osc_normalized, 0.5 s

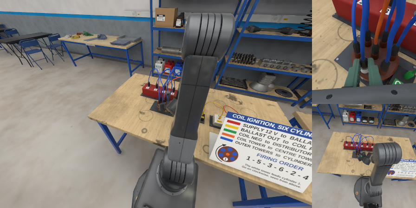R 459 192 93, 60 49 -62, 64 -77 1, 13. Base. Head 22 44. Camera -94 30 659, 67 26 -70, 37 -93 0

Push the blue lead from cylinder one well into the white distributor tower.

[-0.005, -0.002, -0.019, 0.022, -0.021, -0.001, 1.00, 0.000, 0.000, 0.000, 0.000, 0.000]
